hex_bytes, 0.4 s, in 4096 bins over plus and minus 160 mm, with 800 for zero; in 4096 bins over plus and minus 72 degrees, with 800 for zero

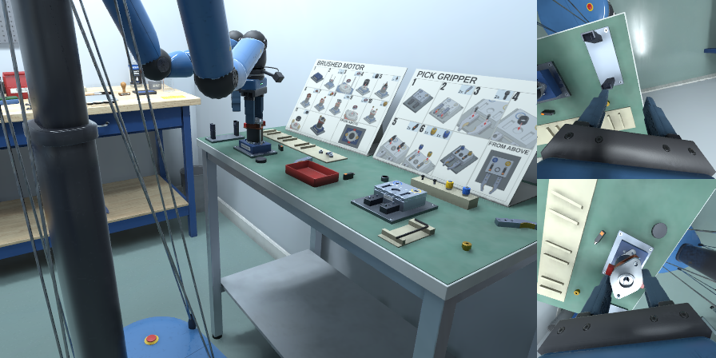R -42 270 1252, 0 100 -1, -37 -1 -93, 53. L -117 273 1464, 0 100 0, -13 0 99, 62. Base. Camera 380, 0 36 93, 100 -1 0

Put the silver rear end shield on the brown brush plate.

8037FA80280080080050B800800800800800800579800800800
